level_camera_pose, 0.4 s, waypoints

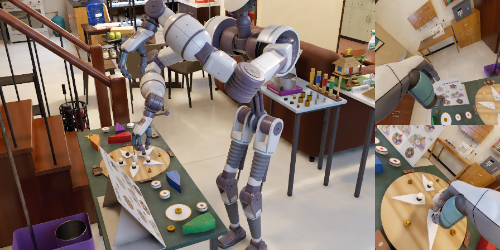R -265 964 1735, 2 100 -1, -71 0 -70, 9, tips 22 40 153, 30 68 155, 5 71 155. L -227 448 1441, 0 100 1, 77 -1 64, 50, tips 22 -23 153, 30 -93 155, 6 -93 154. Camera 1819, -1 43 90, 100 3 0
R434741684502600499429500430009t500500500i500500500m500500500 L443612610500600501577499564050t500500500i500500500m500500500

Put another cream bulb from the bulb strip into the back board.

R433741684500600499403500478000t500511497i500495498m501492497 L443612610500600501577499564051t500501501i500499500m500500501
